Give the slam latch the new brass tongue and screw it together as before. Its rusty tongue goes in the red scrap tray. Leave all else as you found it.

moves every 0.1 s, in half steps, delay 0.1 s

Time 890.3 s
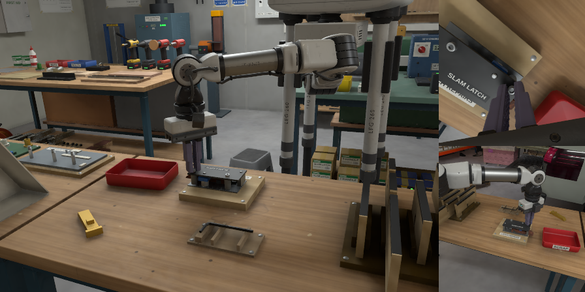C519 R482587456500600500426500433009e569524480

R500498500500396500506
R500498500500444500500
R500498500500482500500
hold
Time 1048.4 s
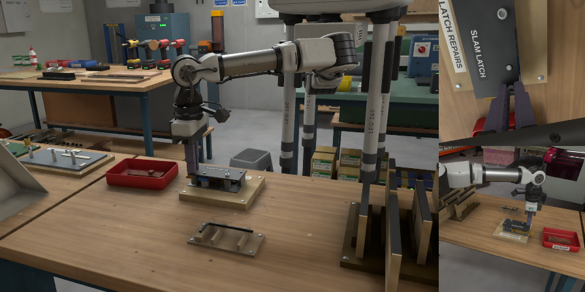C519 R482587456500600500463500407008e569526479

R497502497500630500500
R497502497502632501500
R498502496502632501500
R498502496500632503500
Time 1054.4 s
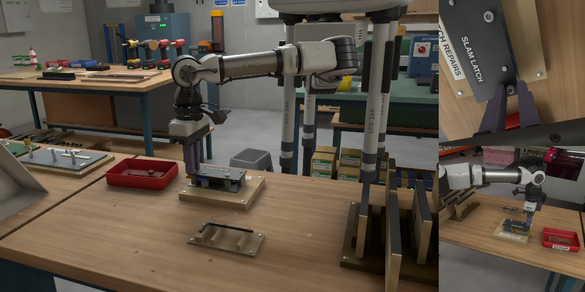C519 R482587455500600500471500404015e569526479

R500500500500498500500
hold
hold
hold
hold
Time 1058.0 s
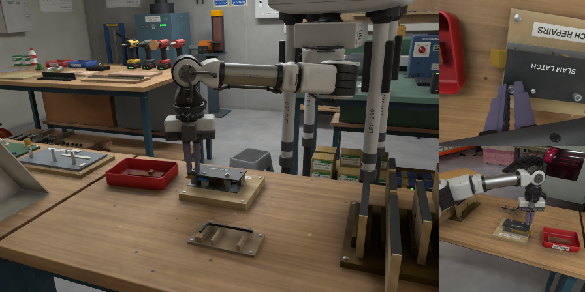C519 R482587455500600500600500497008e569540476

hold
hold
hold
R500500500500500500512
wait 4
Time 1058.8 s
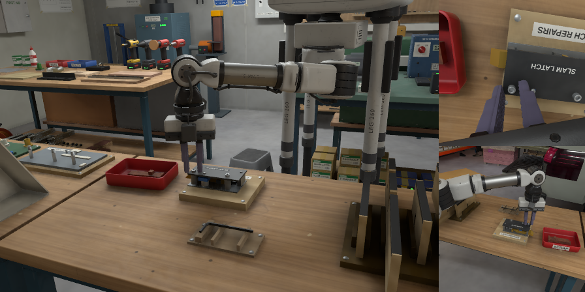C519 R482587455500600500600500497020e569539476

hold
R497488500499502502500
R499470502499502502540
R503440508500502500540
R512420516500500500540
R526414528502500501540
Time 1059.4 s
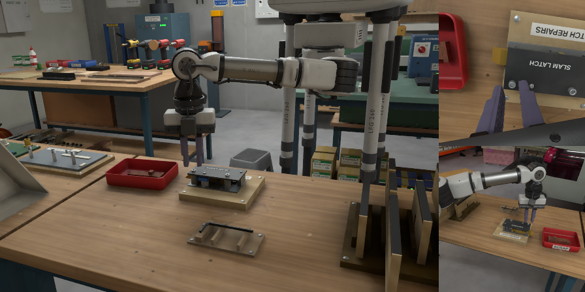C519 R482581456500600500600500496020e569537476

R537426537500500500540
R535452533500500500534
R522476524
R511494512
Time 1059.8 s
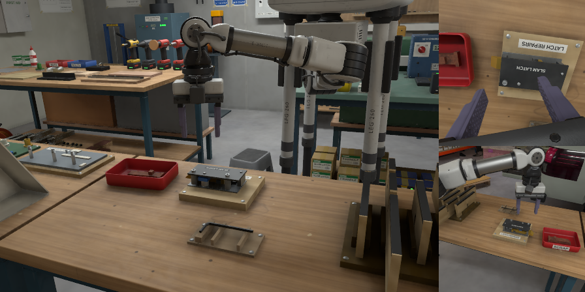C519 R488567462499600499600501496074e575529477

hold
hold
hold
hold
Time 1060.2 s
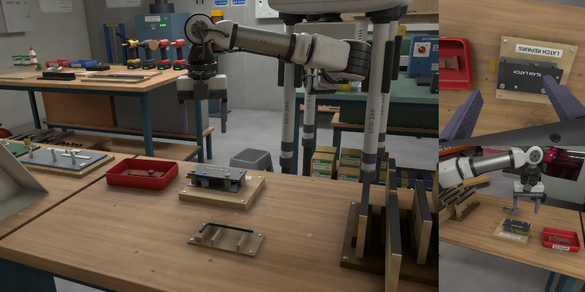C519 R490566464499600500600501496080e577529477

hold
hold
hold
hold
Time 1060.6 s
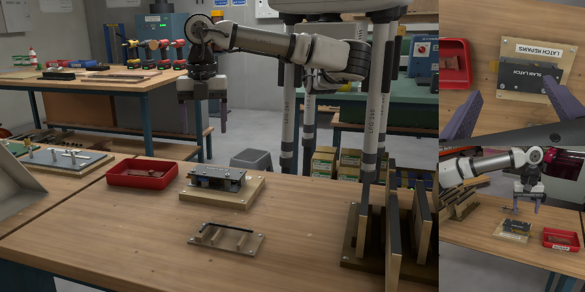C519 R489566464500600500600500496080e577529477

hold
hold
hold
hold
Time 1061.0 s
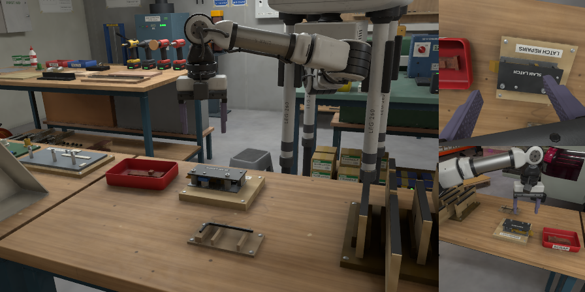C519 R489566464500600500600500496080e577529477

done
